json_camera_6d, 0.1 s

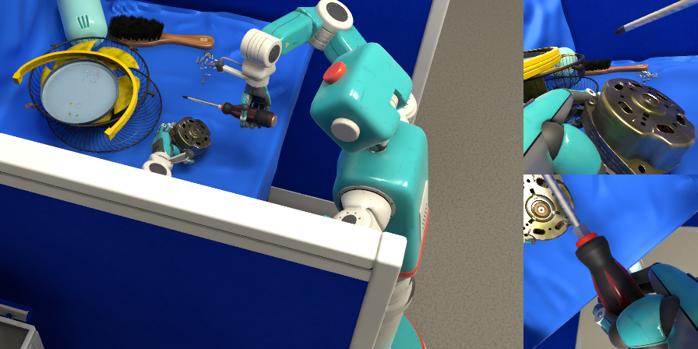R -35 -97 1697, -30 95 1, 22 5 97, 0, tips 11 27 78, 13 37 80, 3 32 77, -8 32 77, -19 40 72. L -162 -66 1784, 54 -5 84, 48 84 -26, 63, tips 9 16 76, 13 -72 81, 3 -72 82, -9 -72 79, -19 -66 69. Camera 1457, 4 -58 -81
{"right": {"position": [-0.035, -0.097, 1.697], "rotation": [-0.929, -0.292, 0.225, 0.219, 0.054, 0.974], "gripper": 0.000, "thumb": [0.011, 0.027, 0.078], "index": [0.013, 0.037, 0.080], "middle": [0.003, 0.032, 0.077], "ring": [-0.008, 0.032, 0.077], "little": [-0.019, 0.040, 0.072]}, "left": {"position": [-0.162, -0.066, 1.784], "rotation": [0.689, -0.547, -0.476, 0.483, 0.836, -0.260], "gripper": 0.063, "thumb": [0.009, 0.016, 0.076], "index": [0.013, -0.072, 0.081], "middle": [0.003, -0.072, 0.082], "ring": [-0.009, -0.072, 0.079], "little": [-0.019, -0.066, 0.069]}}

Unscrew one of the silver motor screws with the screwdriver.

{"right": {"position": [-0.043, -0.093, 1.665], "rotation": [-0.877, -0.281, 0.390, 0.298, 0.319, 0.900], "gripper": 0.000, "thumb": [0.012, 0.051, 0.063], "index": [0.013, 0.021, 0.072], "middle": [0.003, 0.031, 0.077], "ring": [-0.007, 0.030, 0.076], "little": [-0.018, 0.034, 0.070]}, "left": {"position": [-0.161, -0.066, 1.785], "rotation": [0.689, -0.547, -0.476, 0.481, 0.836, -0.264], "gripper": 0.063, "thumb": [0.009, 0.016, 0.076], "index": [0.014, -0.067, 0.083], "middle": [0.004, -0.068, 0.083], "ring": [-0.009, -0.072, 0.079], "little": [-0.019, -0.066, 0.069]}}
